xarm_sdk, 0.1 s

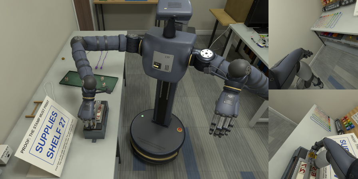R 582 -211 926, -2 0 -100, 95 30 -2, 16, tips 15 31 124, 23 63 126, 6 62 125, -10 43 56, -22 41 51. L 460 339 1114, 0 0 -100, -100 0 0, 96, tips 15 12 123, 21 -106 124, 4 -106 125, -12 -107 122, -28 -104 102. Base. Camera 998 240 1690, -66 -32 -67, -44 90 0
right.set_servo_cartesian([581.7, -211.1, 925.9, -178.9, -0.2, 107.7])
right.set_gripper_position(145)
right.move_thumb(14.8, 31.0, 124.0)
right.move_index(23.1, 62.7, 125.5)
right.move_middle(5.9, 62.2, 125.1)
right.move_ring(-9.8, 42.7, 55.6)
right.move_little(-21.7, 41.4, 51.1)
left.set_servo_cartesian([460.2, 339.0, 1114.0, 180.0, 0.0, -90.0])
left.set_gripper_position(850)
left.move_thumb(15.1, 12.0, 123.1)
left.move_index(21.1, -105.7, 124.2)
left.move_middle(4.0, -106.2, 125.3)
left.move_ring(-12.5, -106.9, 121.5)
left.move_little(-28.1, -104.4, 102.2)
base.move(0.0, 0.0, 0.0)

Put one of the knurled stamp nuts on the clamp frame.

right.set_servo_cartesian([582.2, -211.3, 923.8, -178.8, -0.1, 85.2])
right.set_gripper_position(8)
right.move_thumb(16.6, 45.5, 119.9)
right.move_index(21.4, 52.2, 122.3)
right.move_middle(5.8, 55.3, 122.3)
right.move_ring(-10.0, 42.7, 55.7)
right.move_little(-21.3, 41.4, 51.2)
left.set_servo_cartesian([460.5, 338.5, 1114.1, 180.0, 0.0, -90.0])
